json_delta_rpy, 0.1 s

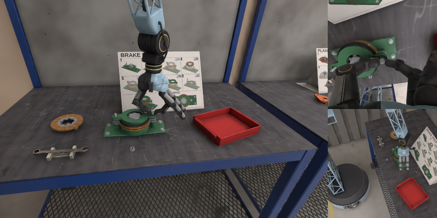R 616 -409 77, 0 1 -100, -33 -94 -1, 11, tips 0 -18 158, 30 124 158, 0 16 160, -30 123 158. Base. Camera -1 -283 447, 84 -24 -49, -25 -97 4

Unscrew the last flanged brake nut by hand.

{"arm": {"rotation": {"roll": 0.1, "pitch": -0.1, "yaw": -2.4}, "thumb": {"thumb_x": 0.0, "thumb_y": -2.1, "thumb_z": -0.2}, "ring": {"ring_x": 0.0, "ring_y": -0.9, "ring_z": 1.4}}}
